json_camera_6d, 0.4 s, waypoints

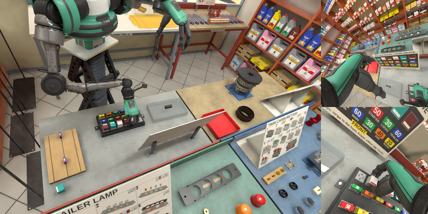R -160 72 1000, -19 66 73, 43 72 -54, 22, tips 15 27 124, 24 64 125, 6 64 125, -10 43 56, -22 42 51. L 38 -258 665, -19 65 74, -86 -48 20, 96, tips 15 12 123, 21 -106 124, 4 -106 125, -13 -107 122, -28 -104 102. Base. Camera 871, 19 -65 -74
{"right": {"position": [-0.160, 0.072, 1.000], "rotation": [0.883, -0.210, 0.420, 0.430, 0.720, -0.545], "gripper": 0.022, "thumb": [0.015, 0.027, 0.124], "index": [0.024, 0.064, 0.125], "middle": [0.006, 0.064, 0.125], "ring": [-0.010, 0.043, 0.056], "little": [-0.022, 0.042, 0.051]}, "left": {"position": [0.038, -0.258, 0.665], "rotation": [-0.480, 0.593, -0.646, -0.857, -0.475, 0.201], "gripper": 0.096, "thumb": [0.015, 0.012, 0.123], "index": [0.021, -0.106, 0.124], "middle": [0.004, -0.106, 0.125], "ring": [-0.013, -0.107, 0.122], "little": [-0.028, -0.104, 0.102]}, "base": [0.000, 0.000, 0.000]}

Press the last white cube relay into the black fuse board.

{"right": {"position": [-0.161, 0.071, 1.000], "rotation": [0.881, -0.206, 0.427, 0.430, 0.725, -0.538], "gripper": 0.024, "thumb": [0.015, 0.026, 0.124], "index": [0.024, 0.065, 0.125], "middle": [0.006, 0.065, 0.125], "ring": [-0.011, 0.043, 0.056], "little": [-0.021, 0.042, 0.051]}, "left": {"position": [0.040, -0.256, 0.664], "rotation": [-0.481, 0.594, -0.646, -0.856, -0.476, 0.199], "gripper": 0.096, "thumb": [0.015, 0.012, 0.123], "index": [0.021, -0.106, 0.124], "middle": [0.004, -0.106, 0.125], "ring": [-0.013, -0.107, 0.122], "little": [-0.028, -0.104, 0.102]}, "base": [0.000, 0.000, 0.000]}
